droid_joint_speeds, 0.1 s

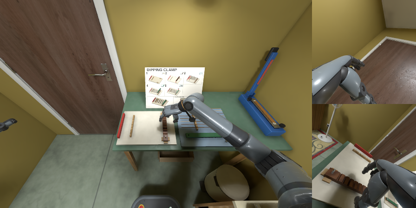R joints 28 42 -37 107 73 -63 -37, 553 -73 82, 6 8 -100, 18 98 9, 46, tips 17 5 121, 28 91 126, 6 44 75, -13 40 66. L joints -64 18 43 139 -104 -12 -121, 340 483 393, 99 -10 10, -8 -97 -24, 96, tips 17 13 122, 29 -106 123, 6 -107 125, -18 -107 121. Torso joints 712. Base. Head 0 46. Camera 156 0 649, 69 0 -73, 0 -100 0

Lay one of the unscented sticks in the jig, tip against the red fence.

[-0.49, 0.12, 0.19, 0.36, -0.53, 0.47, 0.55, 0.65, 0.011, 0.053, -0.034, 0.002, -0.048, -0.053, 0.000, 0.000, 0.000, 0.000, 0.000, 0.000, -0.01, 0.00, 0.00, 0.00, 0.00, 0.00, 0.01, 0.00, 0.000, 0.000, 0.000, 0.000, 0.000, 0.000, 0.000, 0.000, 0.000, 0.000, 0.000, 0.000, 0.000, 0.000, 0.000, 0.00, 0.00, 0.00]
